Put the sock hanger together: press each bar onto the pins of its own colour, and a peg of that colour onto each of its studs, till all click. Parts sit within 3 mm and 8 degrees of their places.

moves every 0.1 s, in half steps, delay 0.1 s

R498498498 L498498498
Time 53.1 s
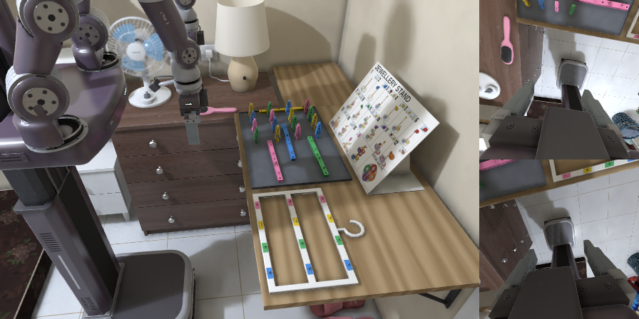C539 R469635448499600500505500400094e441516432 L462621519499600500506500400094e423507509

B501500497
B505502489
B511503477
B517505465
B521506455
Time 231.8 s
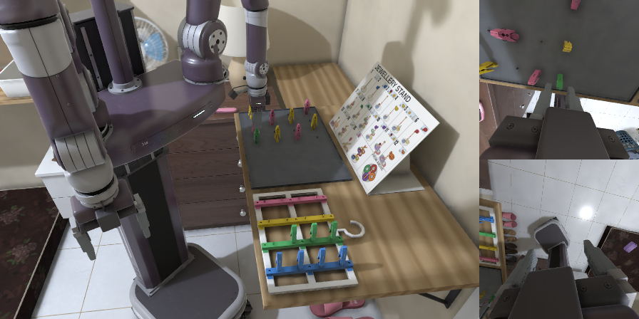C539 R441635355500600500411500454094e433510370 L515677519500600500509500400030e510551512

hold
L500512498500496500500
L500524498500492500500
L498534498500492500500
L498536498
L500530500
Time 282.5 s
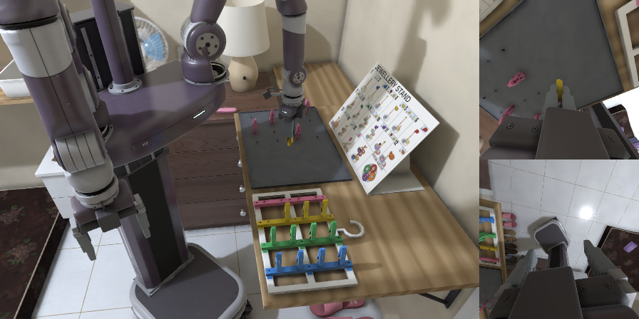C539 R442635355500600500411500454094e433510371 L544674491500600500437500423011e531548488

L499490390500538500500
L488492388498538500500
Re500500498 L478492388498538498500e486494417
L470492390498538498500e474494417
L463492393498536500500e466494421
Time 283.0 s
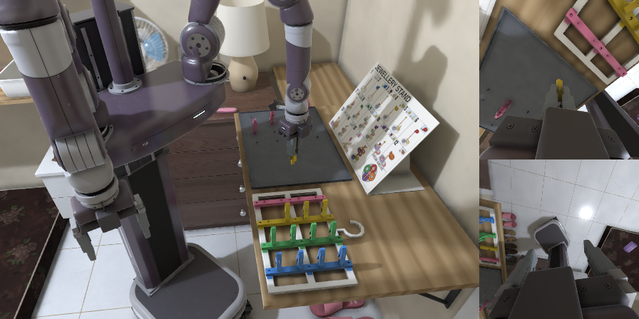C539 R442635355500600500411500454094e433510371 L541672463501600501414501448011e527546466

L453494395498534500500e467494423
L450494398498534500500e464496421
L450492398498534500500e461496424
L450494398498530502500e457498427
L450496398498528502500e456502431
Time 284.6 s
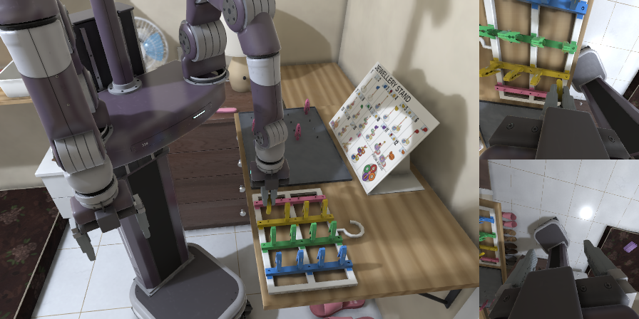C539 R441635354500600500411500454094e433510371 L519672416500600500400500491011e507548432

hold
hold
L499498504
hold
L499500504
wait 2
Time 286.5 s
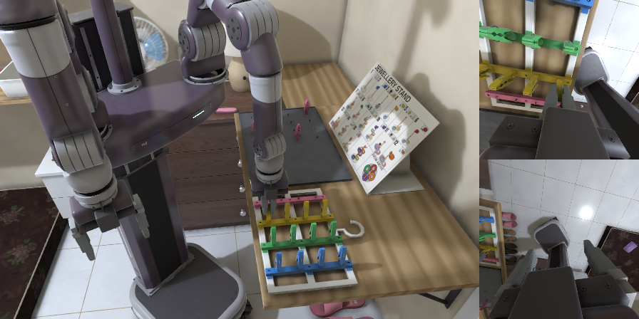C539 R441635355500600500411500454094e433510370 L519682416501600500400501492011e510558429

hold
L498508502
L498500502
hold
hold
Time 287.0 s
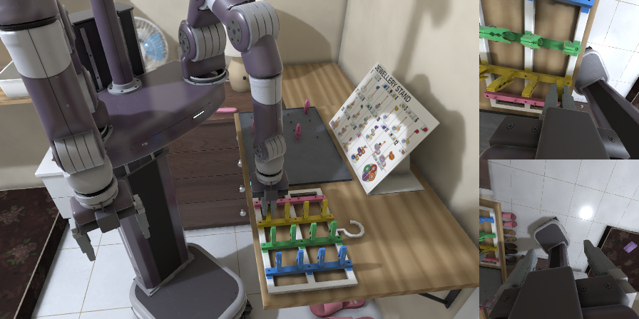C539 R442635354500600500411500454094e433510371 L519682416500600500400500491011e509557429

hold
L498498502500500500519
hold
hold
hold
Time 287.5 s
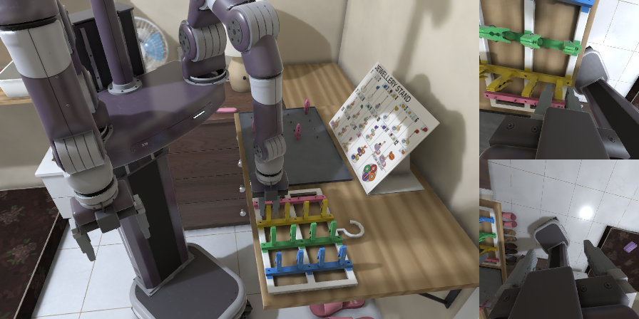C539 R441635354500600500411500454094e433510371 L519682416500600500400500491030e509557429

hold
hold
L500494502
L501476504
L502454508
L507432527500496500500
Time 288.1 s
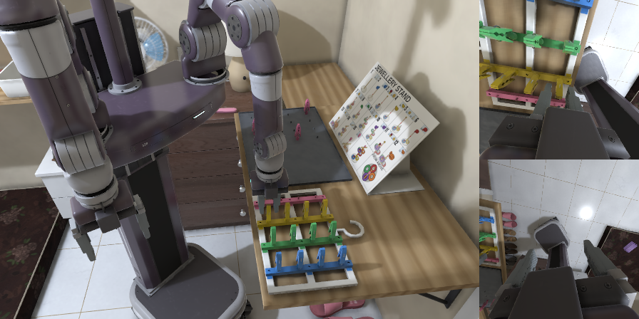C539 R442635354500600500411500454094e433510371 L520678416500600500400500491030e509553431

L516424552500492500500
L525444579500484500500
L533472597500478502500
L537494607502474502500
L537504609502470500500
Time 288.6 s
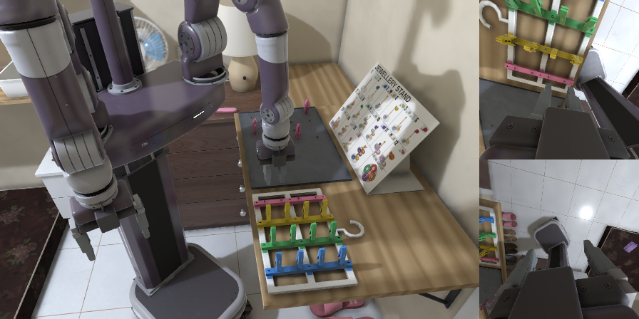C539 R441635355500600500411500454094e433510371 L525666433500600499402500479030e512542443

Re500500498 L535508609502468500500e534506573
Re499500496 L536508611502466500500e522510583
L536508613502464500500e521510586
L534508612502464500500e524510581
Re498500500 L536508611502464500500e520512580
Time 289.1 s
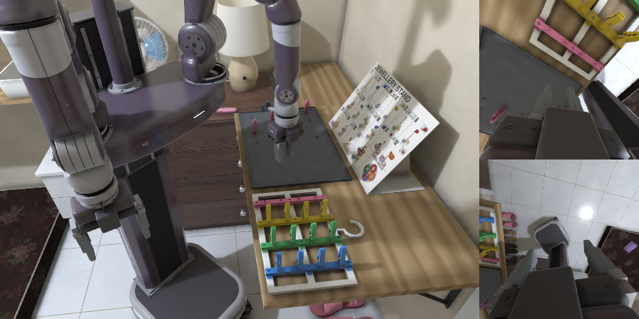C539 R441635355500600500411500454094e433510371 L535668463500600499414499449030e522543466

L538508611502462500500
L535508609502460500500
L535508607502460498500
L533508608502462500500
L533508608502462500500
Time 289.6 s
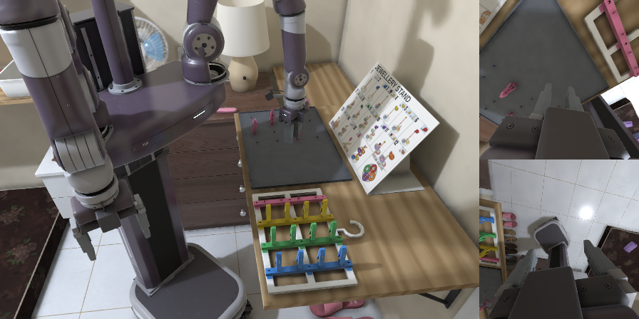C539 R442635355500600500411500454094e433510370 L545671490500600499436499423030e526547486

L533508608502462500500
L533508608504460499500
L533508608504460499500
L533508610502462500500
L533508608502464500500
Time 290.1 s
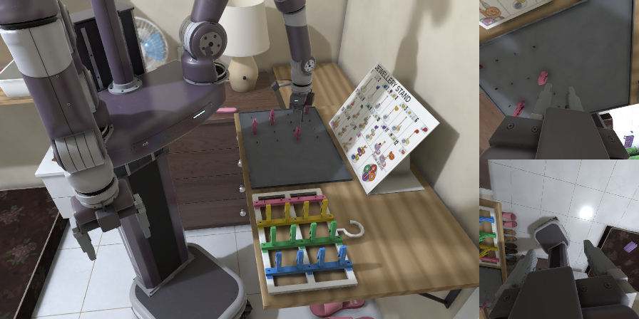C539 R442635355500600500411500454094e433510371 L553673515500600499463499407030e528551500

L533508608502464500500
L535508609502466500500
L535508609502468500500
L535508609502470500500
L533508606502472500500
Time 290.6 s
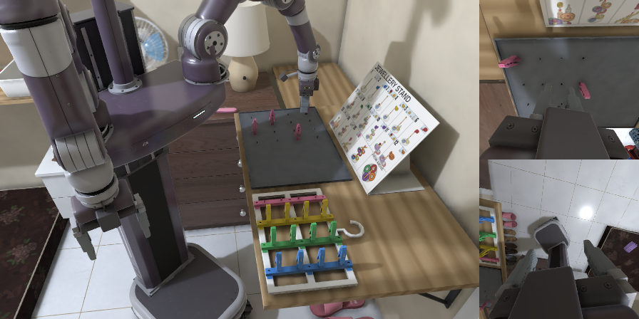C539 R442635355500600500411500454094e433510371 L563675545500600499495499400030e530564518

L532508604502476500500
L532508600502480500500
L523506577502488500500
L515504554
L507500527
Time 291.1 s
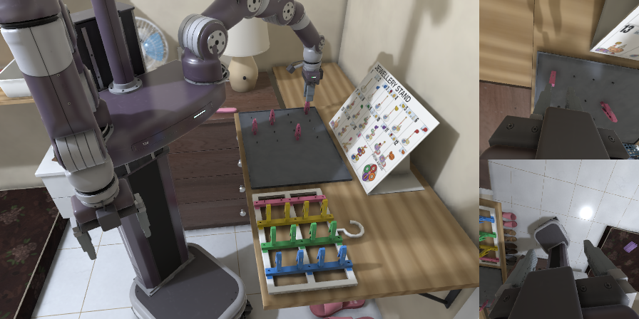C539 R442635355500600500411500454094e433510370 L571677567500600499509499400030e532578528

L502498508
L498498500
hold
hold
hold
L500498498
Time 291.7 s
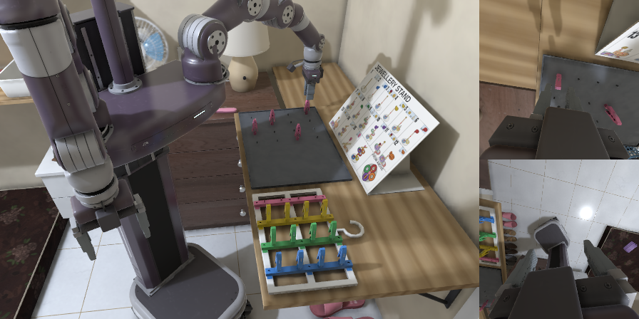C539 R442635355500600500411500454094e433510370 L571677568500600500509500400030e532579528

L499498496
hold
hold
hold
L496520501
L496540503500502500500
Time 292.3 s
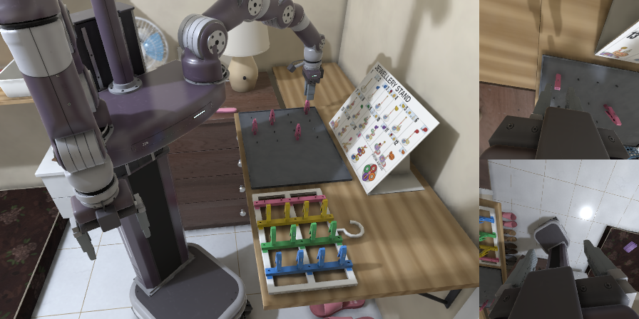C539 R442635355500600500411500454094e433510370 L571677568500600500509500400030e532581528

L496546501
L498536500
L500518500
L498506498
hold
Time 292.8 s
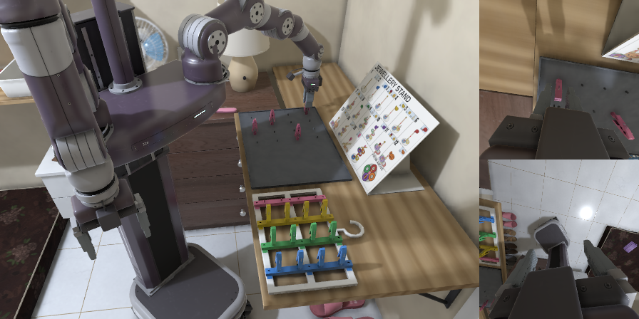C539 R442635355500600500411500454094e433510370 L571687569500600500508500400030e532588529

hold
hold
hold
L500498498500500500470
hold
hold
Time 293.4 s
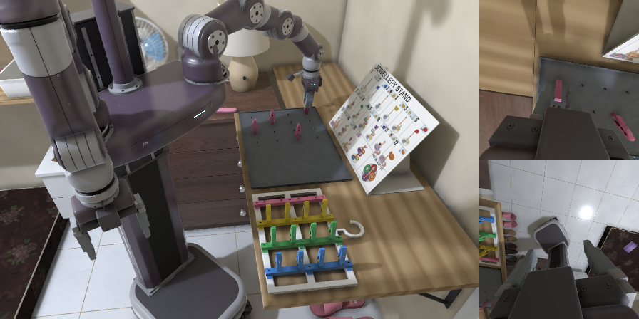C539 R442635355500600500411500454094e433510370 L571687569500600500508500400012e532588529

L498498498
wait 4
L498496498
hold
hold
L497498496
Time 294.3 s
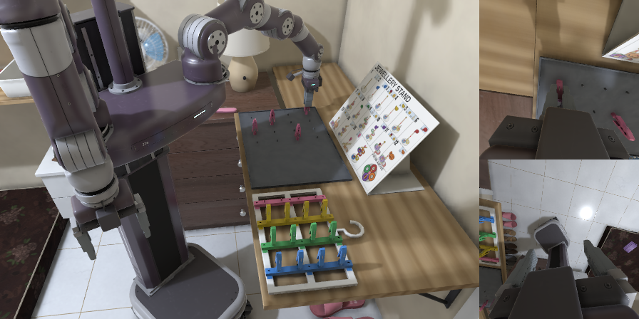C539 R442635355500600500411500454094e433510370 L571686569500600500508500400011e532588529

hold
L497494496
L498480498
Re500500498 L497464493e504460501
Re502500498 L495458466500504500500e506436491
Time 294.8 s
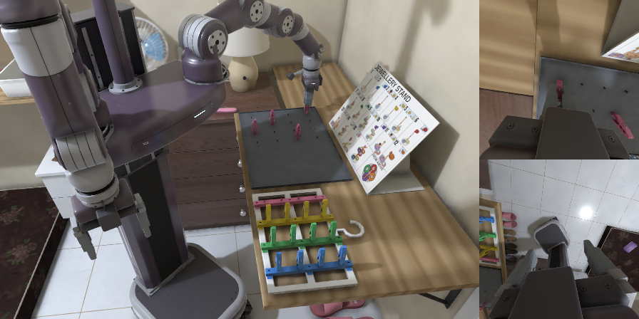C539 R442635355500600500411500454094e433510370 L571683568500600500508500400011e532584529

L494464436500510500500
L488472409500520500500
L487478392498528500500
L486484385498536500500
L486488387498538500500
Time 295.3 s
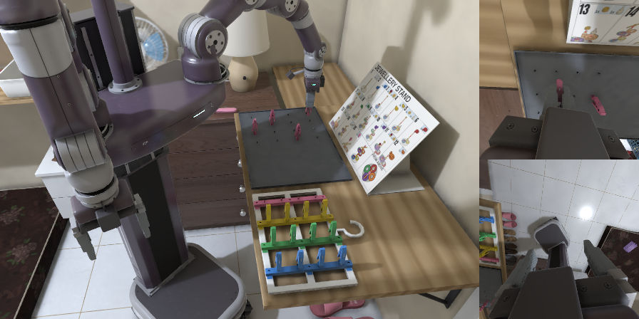C539 R442635355500600500411500454094e433510370 L568677545500600501488501401011e534565518

L487490390498540500500
L488490396498540500500
L488490398500540500500
L489492402500540500500
L490492404498540500500
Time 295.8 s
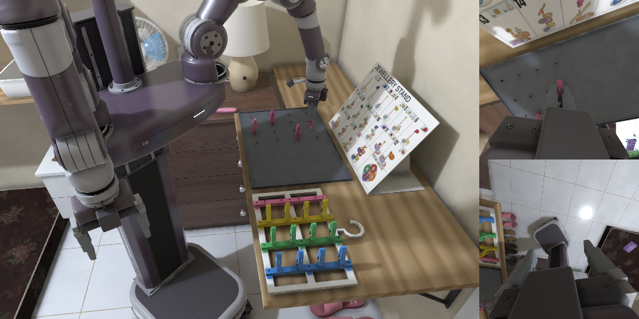C539 R442635355500600500411500454094e433510370 L566675521500600501458501409011e535558506

L488492407498540500500
L490490408498540500500
L490492408498540500500
L490492406498540500500
L488492407498540500500
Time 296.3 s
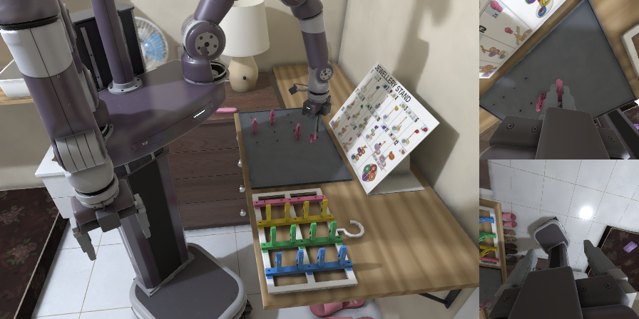C539 R442635355500600500411500454094e433510370 L563673495500600500427500432011e536552488

L488492407498540500500
L489492402500540500500
L488490398500540500500
L490490396498540500500
L487492390498540500500
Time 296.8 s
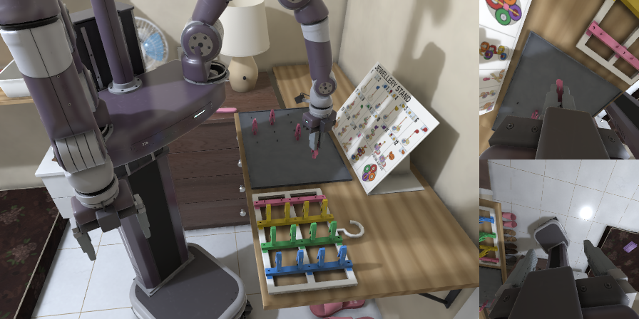C539 R442635355500600500411500454094e433510370 L561671469500600501407500462011e535549471

L488492388498538500500
L488496386498536500500
L489500392496532501500
L490506414496522501500
L493510442498512498500
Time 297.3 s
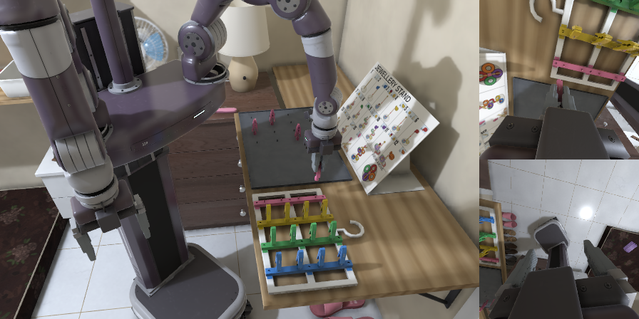C539 R442635354500600500411500454094e433510370 L558671443500600500401500490011e532550453

L496510470
hold
hold
hold
hold
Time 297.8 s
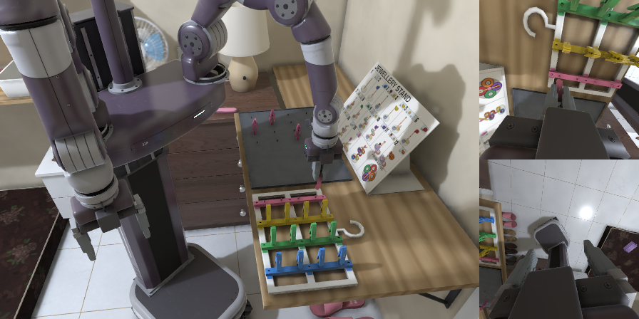C539 R442635355500600500411500454094e433510370 L558672439500600500400500492011e532551450

hold
hold
hold
hold
L499498504
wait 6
L496522503
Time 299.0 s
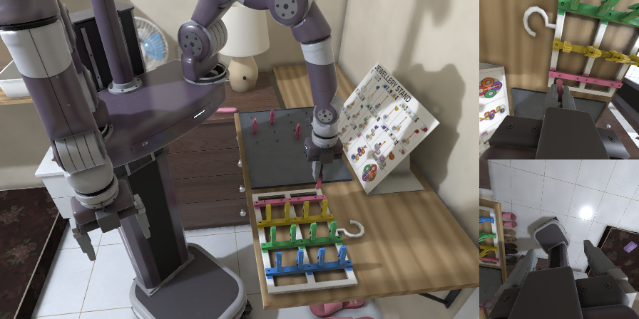C539 R442635355500600500411500454094e433510370 L558672439500600500400500492011e532551451

L494542503
L494542503
L498528500
L498522500
L498520500
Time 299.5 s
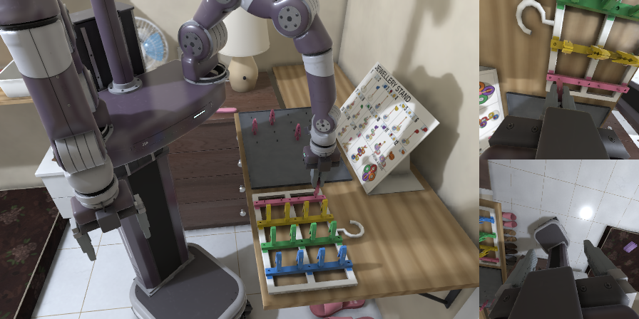C539 R442635355500600500411500454094e433510370 L557680439500600500400500492011e534558450

L498520502
L498526502
L498524502
hold
L496508503
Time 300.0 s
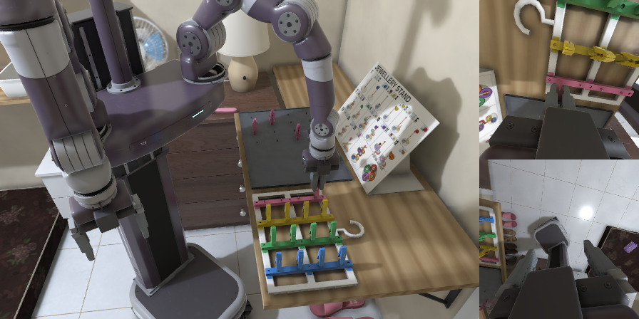C539 R441635355500600500411500454094e433510370 L558682439501600500400501492011e535560449

L496500503
L496498503
hold
hold
hold
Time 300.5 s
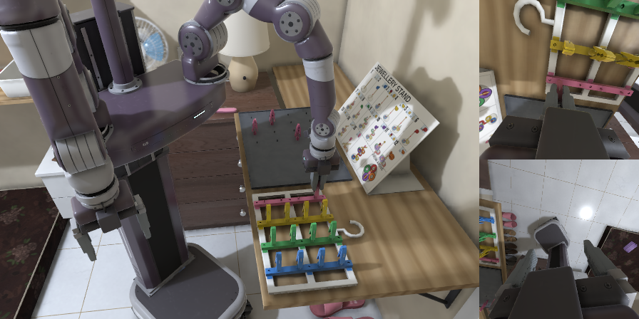C539 R442635354500600500411500454094e433510370 L558682439501600500400501492011e535560449

hold
L498498500500500500519
hold
L500498502
L500498502
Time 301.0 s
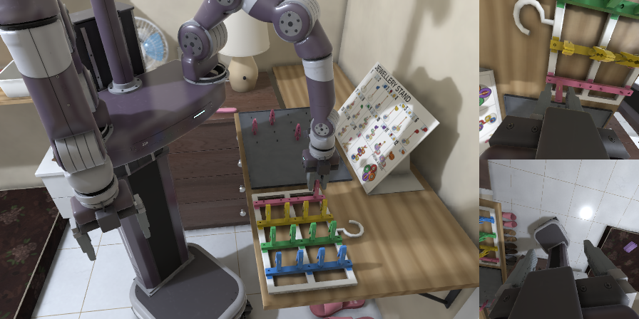C539 R442635355500600500411500454094e433510370 L557682439501600500400501491030e535560449

hold
hold
hold
L498486509
L498468519
L498462543500492500500
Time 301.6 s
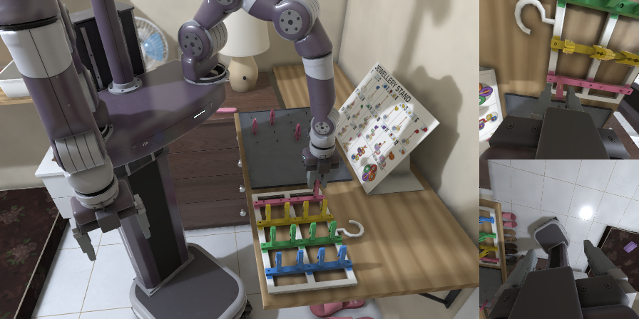C539 R442635354500600500411500454094e433510370 L557679441501600500400501491030e534557451

L497470570500478500500
L496482582500466502500
L497490580500462502500
L498496572500460500500
L497498568500460500500
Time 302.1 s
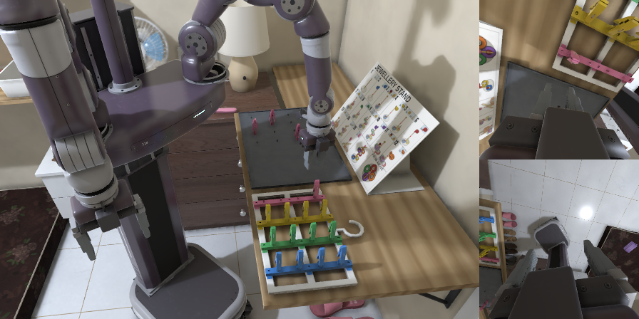C539 R442635355500600500411500454094e433510370 L557675460500600499406500465030e535551464

L496500564502460500500
L496500562502460500500
L495500560500460500500
L497500560500460500500
L497502558502460500500
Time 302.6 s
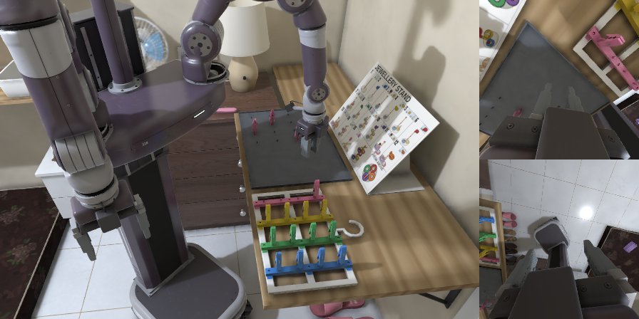C539 R442635355500600500411500454094e433510370 L556675475500600499425500434030e536551475

L497502556502460500500e495502538
L497500558500460500500e493502540
Re498500502 L497500558500460500500e493504540
L497500558500460500500
L495502556502462502500
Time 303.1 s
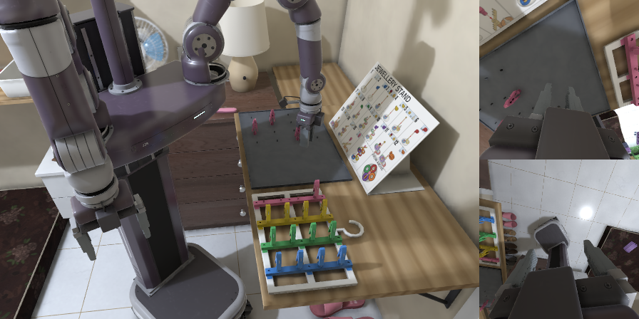C539 R442635355500600500411500454094e433510371 L556676490500600499453499412030e535552486

L497500560502462500500
L498500562502462500500
L496502564500460500500
L495502566500460500500
L496500572500462500500
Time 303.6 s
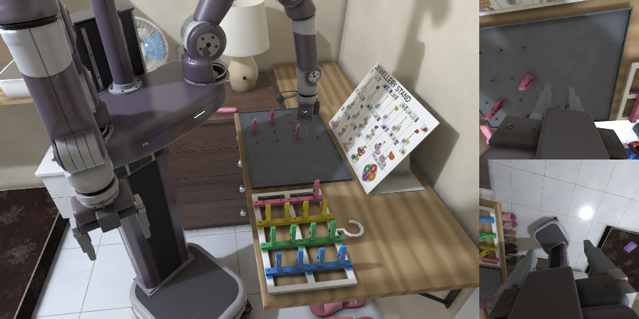C539 R442635355500600500411500454094e433510371 L555676504500600499484499401030e534553495

L497500578502462500500
L496502574502470500500
L496502562502484500500
L497500537
L497498517
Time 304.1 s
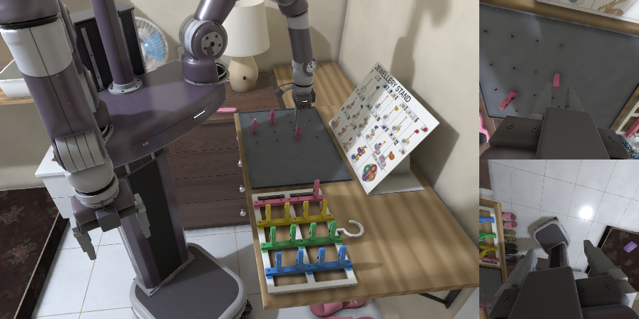C539 R442635355500600500411500454094e433510371 L555677522500600500508500400030e531556508

L498496502500500500500
hold
hold
hold
hold
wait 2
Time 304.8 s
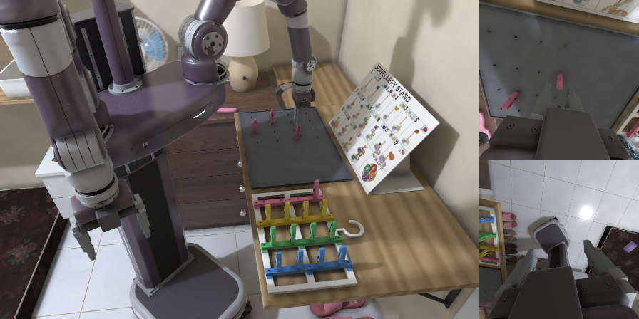C539 R442635355500600500411500454094e433510371 L555677522500600500508500400030e531556508

L500498498
hold
L498498498
hold
L498504498
L500524498500502500500
L500540498500506500500
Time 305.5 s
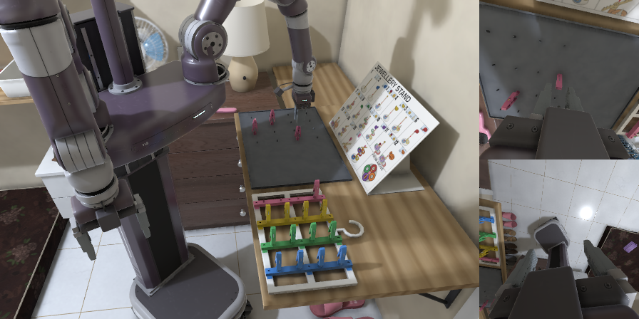C539 R442635355500600500411500454094e433510371 L555678522500600500508500400030e532556508

L498544498
L498536498502502500500
L498518498
L498504498
hold
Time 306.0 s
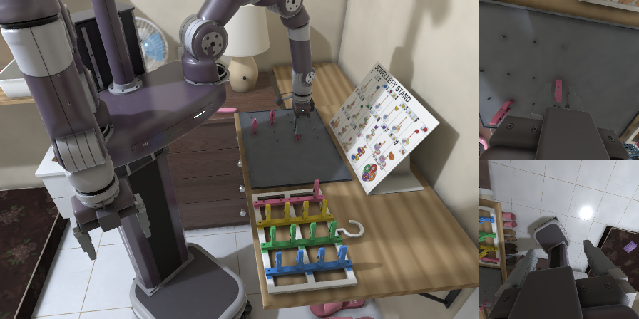C539 R442635355500600500411500454094e433510371 L555687522500600500506500400030e534564509

hold
hold
L498498500500500500470
hold
hold
hold
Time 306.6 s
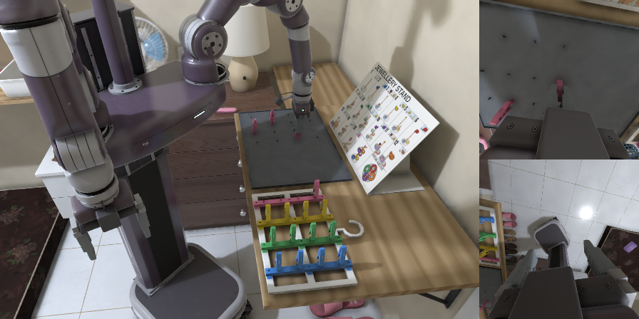C539 R442635355500600500411500454094e433510371 L555687522500600500506500400011e534564509

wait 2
L498480498
L499464494
L495458473500506500500
L492464447500512500500
L488472429500522500500
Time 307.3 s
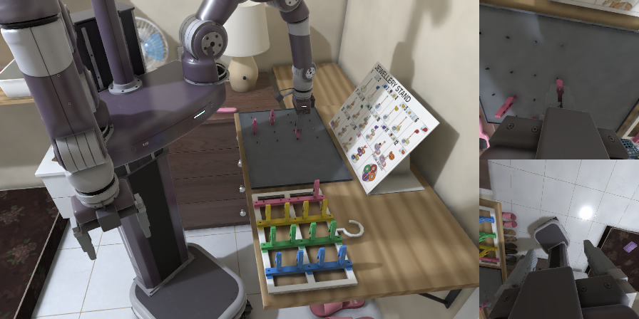C539 R442635355500600500411500454094e433510371 L554680518500600501503501400011e533557504

L487480423498532500500
L487486425498538500500
L490488429498538500500
L489490435498536500500
L488490437498536500500
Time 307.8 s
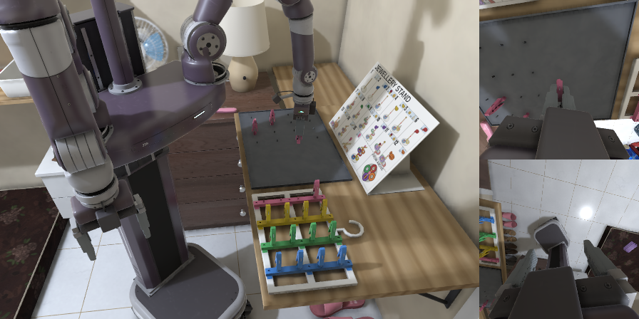C539 R442635355500600500411500454094e433510371 L552676500500600501474501403011e534552492

L491492441500538500500
L491492441500538500500
L491492443498536500500
L491492445498536500500
L491492445500538500500
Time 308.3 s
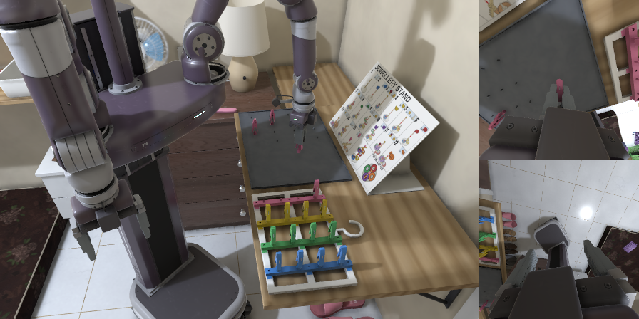C539 R442635355500600500411500454094e433510371 L550674484500600500444500417011e534549481

Re500500498 L491492445500538500500e488496458
L489492445498536500500
L489492445498536500500
L491492445498538500500
L493492442500538500500
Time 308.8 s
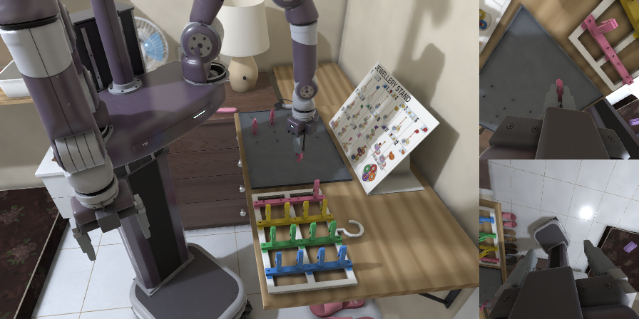C539 R442635355500600500411500454094e433510371 L548673472500600500422500438011e532548472

L491492441500536500500
L490492439498536500500
L489494435498536500500
L489494431498536500500
L488496427498536500500
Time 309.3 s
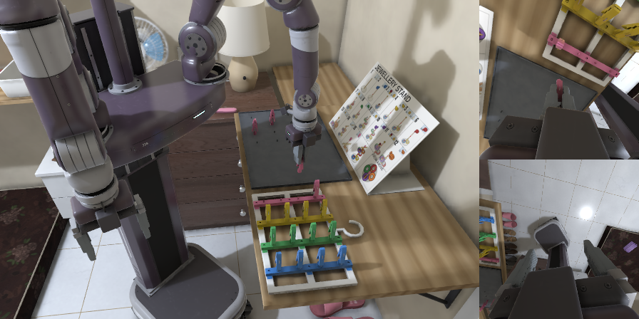C539 R442635355500600500411500454094e433510371 L546671454500600501405500470011e529546458

L488498427498534500500
L490504437498524500500
L491510455498512500500
L495508476
hold
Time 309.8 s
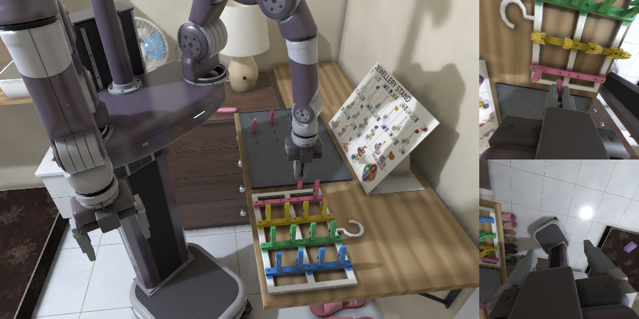C539 R442635354500600500411500454094e433510371 L544672439500600500400500491011e526548449

hold
hold
hold
hold
hold
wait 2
